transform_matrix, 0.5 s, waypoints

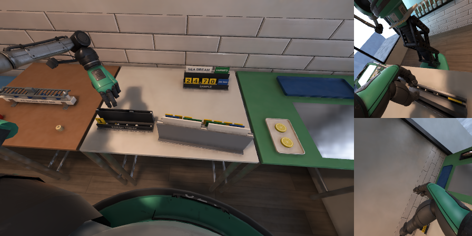R 337 -362 605, 66 75 6, 75 -63 -21, 96, tips 15 -12 123, 21 106 124, 4 106 125, -13 107 122, -28 104 102. L 392 389 179, 0 0 -100, 57 82 0, 17, tips 15 -31 125, 24 -63 125, 6 -63 126, -10 -40 66, -22 -40 59. Base. Head 15 53. Camera 73 20 611, 58 16 -80, 26 -97 0
right matrix: 0.117 0.745 0.657 0.337 -0.178 -0.635 0.752 -0.362 0.977 -0.205 0.058 0.605; gripper: 0.096; thumb: 0.015 -0.012 0.123; index: 0.021 0.106 0.124; middle: 0.004 0.106 0.125; ring: -0.013 0.107 0.122; little: -0.028 0.104 0.102
left matrix: -0.822 0.569 0.004 0.392 0.569 0.822 0.002 0.389 -0.002 0.004 -1.000 0.179; gripper: 0.017; thumb: 0.015 -0.031 0.125; index: 0.024 -0.063 0.125; middle: 0.006 -0.063 0.126; ring: -0.010 -0.040 0.066; little: -0.022 -0.040 0.059
base: 0.000 0.000 0.000
head: 0.263 0.927

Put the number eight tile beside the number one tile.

right matrix: 0.119 0.744 0.657 0.336 -0.179 -0.635 0.751 -0.362 0.977 -0.207 0.058 0.605
left matrix: -0.999 -0.045 0.005 0.416 -0.045 0.999 0.016 0.314 -0.006 0.016 -1.000 0.194; thumb: 0.015 -0.030 0.124; ring: -0.010 -0.041 0.065; little: -0.022 -0.039 0.060
head: 0.253 0.912
